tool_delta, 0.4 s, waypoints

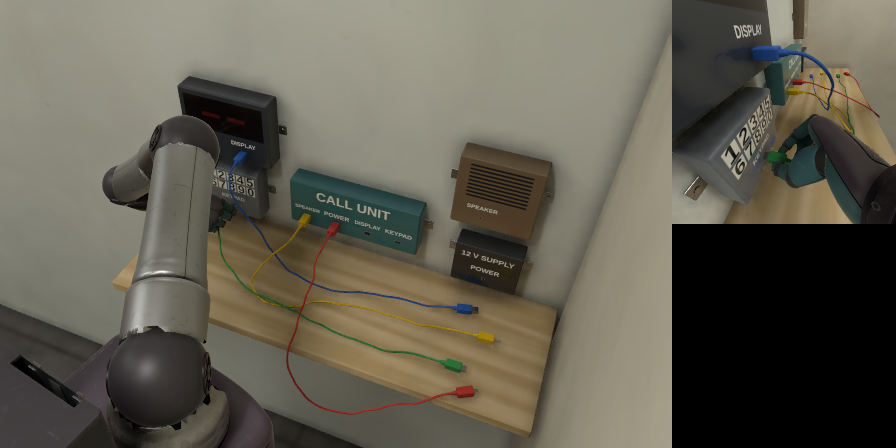R -232 919 1044, 33 75 57, 90 -7 -42, 5, tips 17 33 124, 16 60 126, 7 44 65, -10 42 57, -22 42 52. Base. Camera 990, 1 67 74, 100 -1 0

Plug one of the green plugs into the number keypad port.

R503500503500500500495t502509498i502490497m500500500r499500500l500500500 B500499500
